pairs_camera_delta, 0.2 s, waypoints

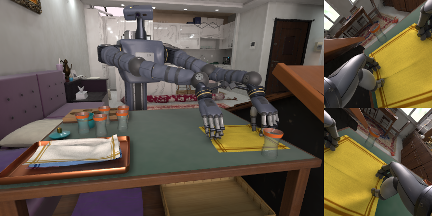R 205 97 693, 9 97 25, 15 23 -96, 39, tips 15 20 124, 21 74 126, 4 74 125, -13 75 122, -27 77 109. L 386 91 720, -4 97 23, -15 -23 96, 34, tips 15 -24 124, 21 -72 125, 4 -73 125, -12 -72 122, -28 -74 110. Base. Camera 286, 0 -97 -26

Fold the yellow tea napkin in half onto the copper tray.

R: position x=+1 y=+3 z=+1 rotation rx=+0.1 ry=+0.0 rz=+0.0 grip=-5 thumb thumb_x=+0 thumb_y=+5 thumb_z=+0 index index_x=+0 index_y=-4 index_z=+0 middle middle_x=+0 middle_y=-1 middle_z=+0 ring ring_x=+0 ring_y=-7 ring_z=+0 little little_x=+0 little_y=-7 little_z=+0 | L: position x=+0 y=+4 z=+0 rotation rx=-0.1 ry=+0.0 rz=+0.0 grip=+4 thumb thumb_x=-1 thumb_y=+4 thumb_z=+1 index index_x=+0 index_y=+0 index_z=+0 middle middle_x=+0 middle_y=+0 middle_z=+0 ring ring_x=+0 ring_y=-2 ring_z=+0 little little_x=+0 little_y=-2 little_z=+0 | base forward=+0 left=+0 turn_left=+0.0
